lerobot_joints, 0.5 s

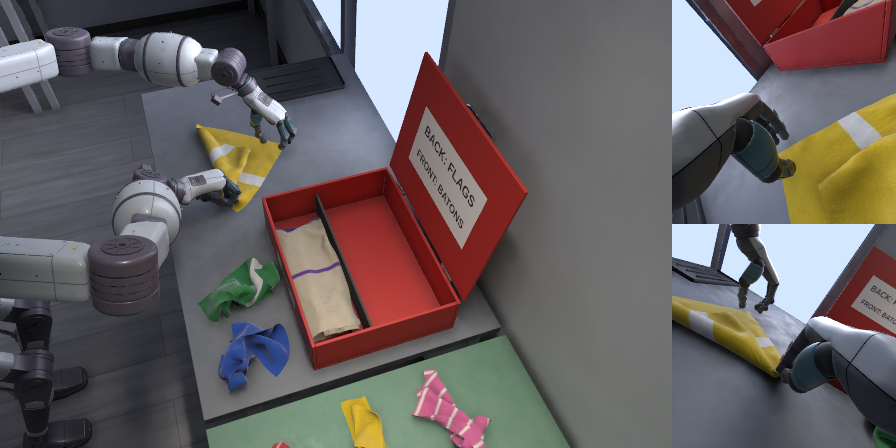R joints 119 26 -119 112 14 -67 113, 739 59 29, 33 12 -94, 94 10 34, 0, tips 17 57 150, 29 65 154, 6 66 153. L joints 96 41 -70 72 79 -52 -11, 922 232 44, 1 -1 -100, -80 60 -1, 40, tips 21 -28 153, 30 -88 155, 6 -88 154. Torso joints 405. Base. Camera 691 -1050 1254, 20 59 -78, 95 -32 0
{"right_j1.pos": 118.6, "right_j2.pos": 25.7, "right_j3.pos": -118.7, "right_j4.pos": 112.0, "right_j5.pos": 14.2, "right_j6.pos": -67.3, "right_j7.pos": 113.1, "right_grip.pos": 0, "right_thumb_x.pos": 17.0, "right_thumb_y.pos": 57.2, "right_thumb_z.pos": 150.1, "right_index_x.pos": 28.8, "right_index_y.pos": 65.0, "right_index_z.pos": 154.3, "right_middle_x.pos": 6.0, "right_middle_y.pos": 65.7, "right_middle_z.pos": 153.1, "left_j1.pos": 96.3, "left_j2.pos": 40.9, "left_j3.pos": -69.8, "left_j4.pos": 72.1, "left_j5.pos": 78.8, "left_j6.pos": -51.5, "left_j7.pos": -11.0, "left_grip.pos": 34, "left_thumb_x.pos": 20.9, "left_thumb_y.pos": -27.9, "left_thumb_z.pos": 153.4, "left_index_x.pos": 29.9, "left_index_y.pos": -88.3, "left_index_z.pos": 154.6, "left_middle_x.pos": 5.8, "left_middle_y.pos": -88.5, "left_middle_z.pos": 154.3, "t1.pos": 405.4, "forward.pos": 0.0, "left.pos": 0.0, "turn_left.pos": 0.0}

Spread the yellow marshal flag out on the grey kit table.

{"right_j1.pos": 118.6, "right_j2.pos": 25.8, "right_j3.pos": -118.7, "right_j4.pos": 112.0, "right_j5.pos": 14.1, "right_j6.pos": -67.2, "right_j7.pos": 113.1, "right_grip.pos": 0, "right_thumb_x.pos": 24.5, "right_thumb_y.pos": 77.7, "right_thumb_z.pos": 140.8, "right_index_x.pos": 28.7, "right_index_y.pos": 46.5, "right_index_z.pos": 145.8, "right_middle_x.pos": 6.8, "right_middle_y.pos": 58.2, "right_middle_z.pos": 149.6, "left_j1.pos": 96.2, "left_j2.pos": 40.9, "left_j3.pos": -69.8, "left_j4.pos": 72.2, "left_j5.pos": 78.6, "left_j6.pos": -51.3, "left_j7.pos": -10.9, "left_grip.pos": 34, "left_thumb_x.pos": 21.0, "left_thumb_y.pos": -27.6, "left_thumb_z.pos": 153.1, "left_index_x.pos": 29.8, "left_index_y.pos": -88.2, "left_index_z.pos": 154.2, "left_middle_x.pos": 5.8, "left_middle_y.pos": -88.2, "left_middle_z.pos": 154.3, "t1.pos": 405.5, "forward.pos": 0.1, "left.pos": -0.1, "turn_left.pos": 0.0}
